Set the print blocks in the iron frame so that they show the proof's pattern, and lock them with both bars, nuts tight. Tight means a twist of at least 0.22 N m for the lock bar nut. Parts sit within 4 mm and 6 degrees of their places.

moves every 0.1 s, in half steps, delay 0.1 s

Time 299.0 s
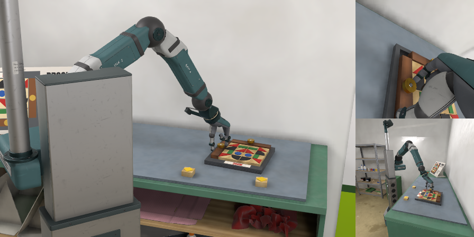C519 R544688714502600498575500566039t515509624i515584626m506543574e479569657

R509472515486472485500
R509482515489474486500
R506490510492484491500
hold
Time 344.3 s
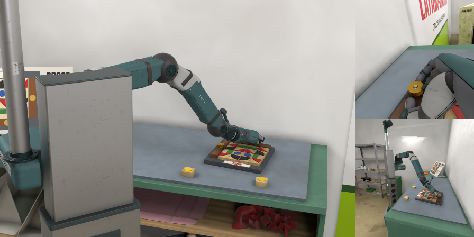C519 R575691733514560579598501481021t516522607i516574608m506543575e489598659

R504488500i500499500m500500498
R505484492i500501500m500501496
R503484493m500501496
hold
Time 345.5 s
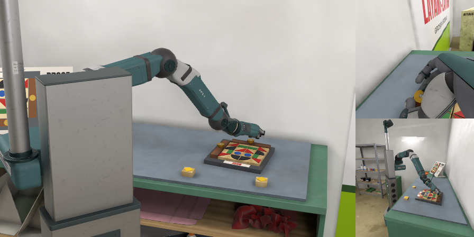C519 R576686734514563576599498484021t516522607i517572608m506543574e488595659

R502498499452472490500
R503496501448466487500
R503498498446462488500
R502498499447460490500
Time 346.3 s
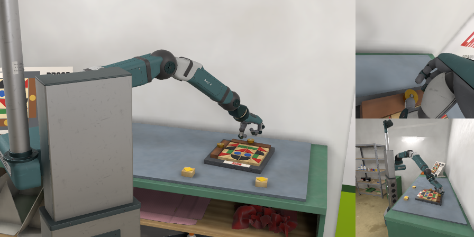C519 R576687732501598520591490541021t516522607i517572608m506543574e489596660

R499504498466464495500
R500502500477474497500
hold
R498500501
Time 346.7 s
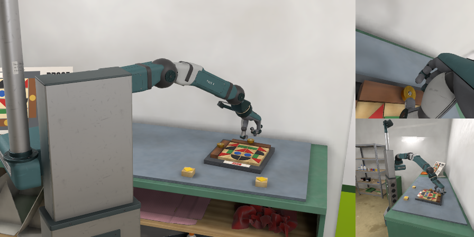C519 R576688731502600499579499562021t516522607i517572608m506543574e489604661

R498498501500500500500
hold
R500500500
hold
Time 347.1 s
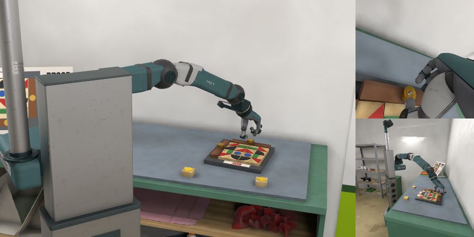C519 R576687731502600499578500562021t516522607i517572608m506543574e489605661

R500490500
R500474500
R499462503
R498462504
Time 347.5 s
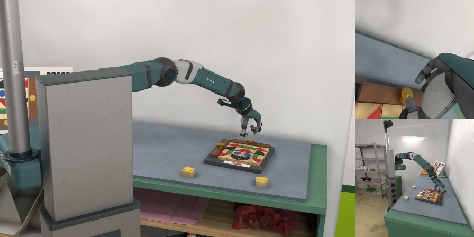C519 R576684731502600499578499562021t516522607i517572608m506543574e489603661

R498470504500498500500
hold
hold
hold
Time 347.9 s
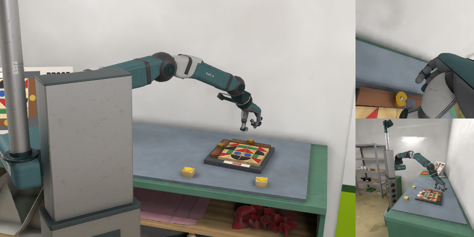C519 R576679732502600499578499563021t516522607i517572608m506543574e488599661

B499500503
B496500511
B492500522
R498500501 B487500535
B483499546
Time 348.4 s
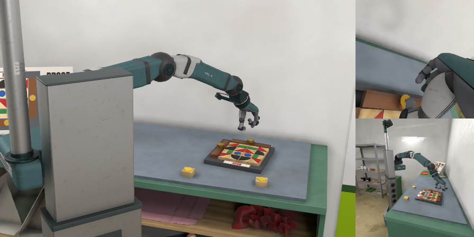C519 R573679735502600499576499565021t516522607i517572608m506543574e487599661

R498500501 B479499557
R498498501 B475499565
B473498571
B471498578
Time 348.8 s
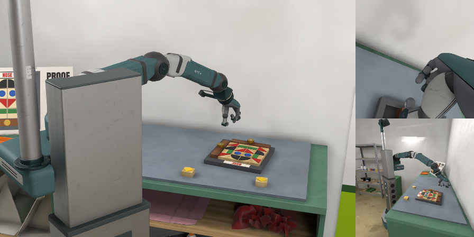C519 R554679749502600499565499576021t516522607i517572608m506543574e481599663

R498500501 B470498580
B469498581
B469498581
B469498580
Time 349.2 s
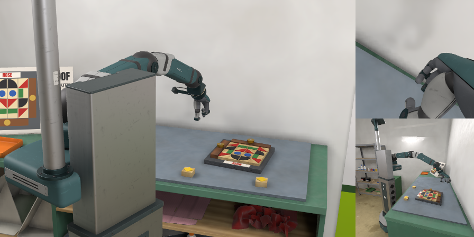C519 R524679763502600500546499589021t516522607i517572608m506543574e472599663

B471498576
B474498570
R500500500 B477498562
B480499552
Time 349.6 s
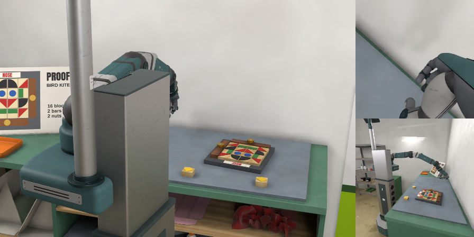C519 R492679771502600500526499597021t516522607i517572608m506543574e463599661

R502500499 B484499542
B488499531
B492499520
R500500500 B496500508
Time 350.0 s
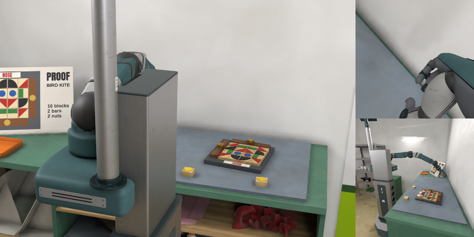C519 R473679771502600500513499599021t516522607i517572608m506543574e459598659

R503500501 B492500501
B481500499
B468500499
B456500499
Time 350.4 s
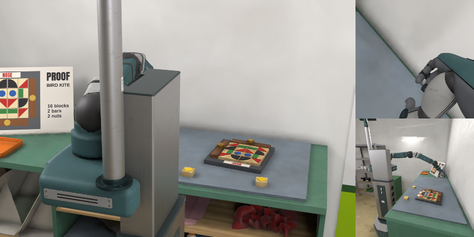C519 R473680771503600500511500599021t516522607i517572608m506543574e462599658

B446500499
B439500499
B434500499
B433500500
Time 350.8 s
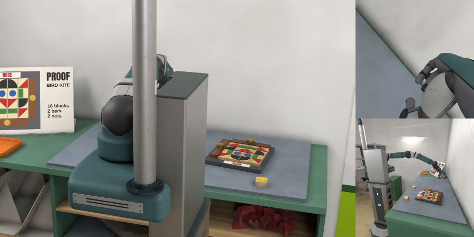C519 R495679765502600500512499599021t516522607i517572608m506543574e482599653

B434500500
B438500500
B445500500
B454500500
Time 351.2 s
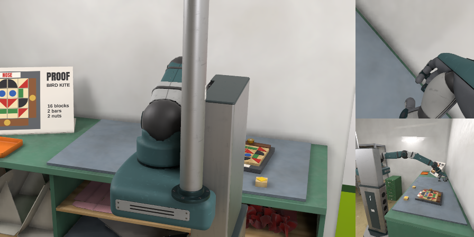C519 R521679758502600500512499599021t516522607i517572608m506543574e508599645

B466500500
B478500500
B492500499
B503500492
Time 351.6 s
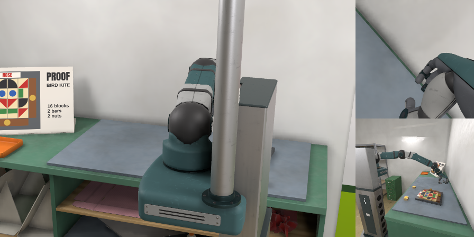C519 R536679754502600500512499599021t516522607i517572608m506543574e523599641

B511500479
R502500499 B518499463
R504500500 B524499449
R503500501 B529498439
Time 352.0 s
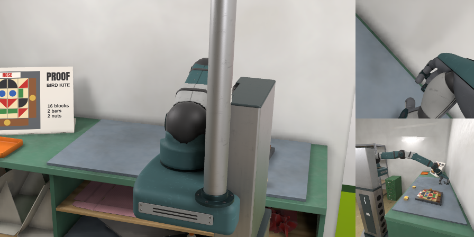C519 R544679754502600500517499598021t516522607i517572608m506543574e525599642

R498500501500500500500 B532498432
R502500499 B535498427
B535497425
R500500500 B534497426
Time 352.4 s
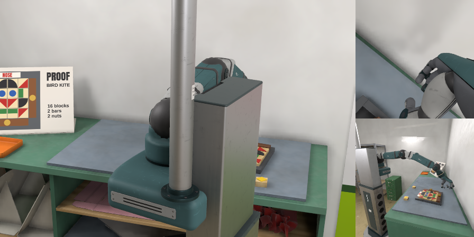C519 R570679751502600500536499593021t516522607i517572608m506543574e530599645

B532498431
B528498442
R498500501 B523499452
B517499464
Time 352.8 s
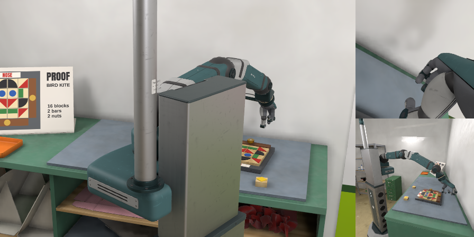C519 R596679743502600499554499584021t516522607i517572608m506543574e536599648

R500500500 B509499480
R500500500
R497498499
hold
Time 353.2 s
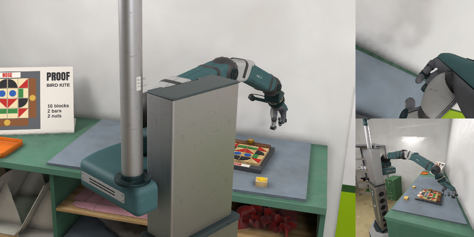C519 R604679739502600499560499580021t516522607i517572608m506543574e537599648

R498500501
hold
hold
hold
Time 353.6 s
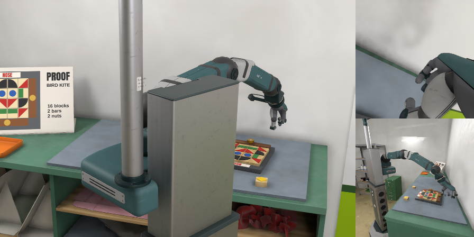C519 R604679739502600499560499580021t516522607i517572608m506543574e537599648

hold
R469510491501502502500 B500500500
R435520481503502505500
R404526470504504507500
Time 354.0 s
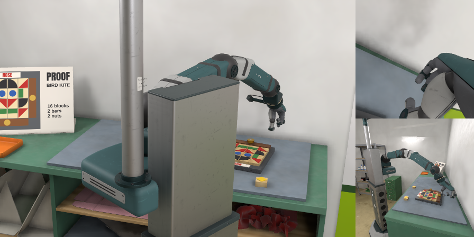C519 R600681738501600500560499580021t516522607i517572608m506543574e537596648

R392530465505504509500
R402528471505504509500
R425522478504502507500
R458512488
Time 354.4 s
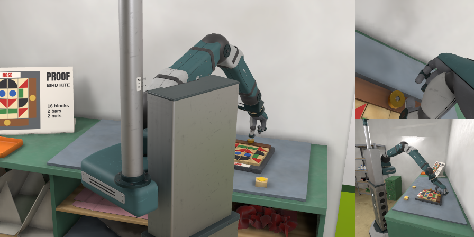C519 R580686732496600505562499578021t516522607i517572608m506543574e530580648

R484506496499500503500
hold
hold
hold
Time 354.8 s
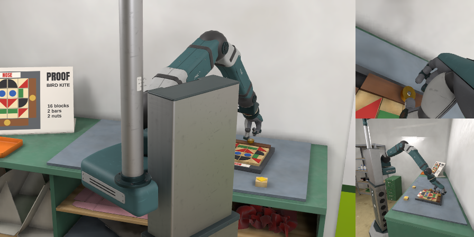C519 R577688731495600505562500578021t516522607i517572608m506543574e528578648

R499512498
R499522498
R499528498
R499526498
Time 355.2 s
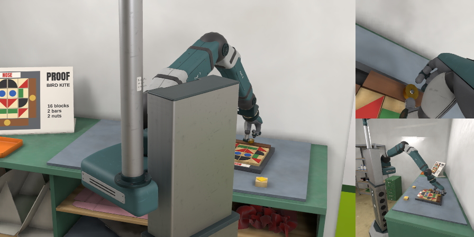C519 R577690731495600505562500578021t516522607i517572608m506543574e529579648

R500516500
R500506500500500500500
R500500500
Rt501505500i501495500
hold
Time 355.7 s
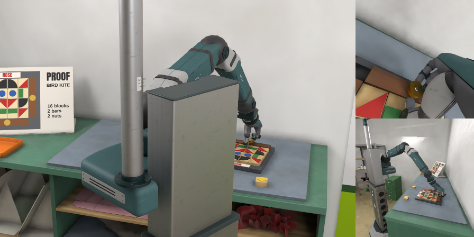C519 R577693731494600504562500578021t516522607i517572608m506543574e529582649

Ri501495500
Ri500495500
Rt500501500i500499500
Rt500502499
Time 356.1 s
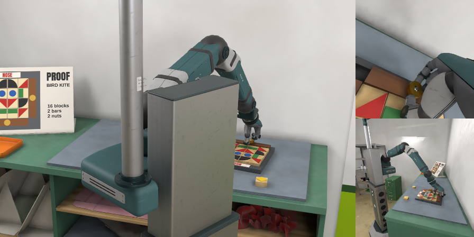C519 R577693731494600504562500578013t517527607i517567608m506543574e529582649

Rt500504498i501493497m500500499
Rt501511495i503486493m500500497
Rt502516492i504481489
Ri503482490m500500497
Rt501517492i501481490m500500497
R496498500505506504500m500500497
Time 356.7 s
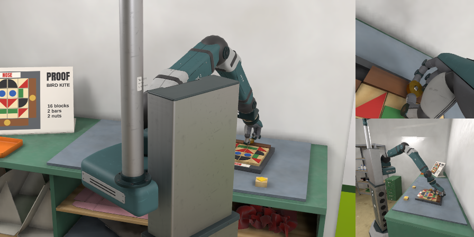C519 R577694730494600504562500578010t519529605i523564607m506544571e529582649

R497498499508516509500m500500497
R497498499512522512500t501517492m500500497
R497500499514526515500
R499500498517528516500t503516493m500500497
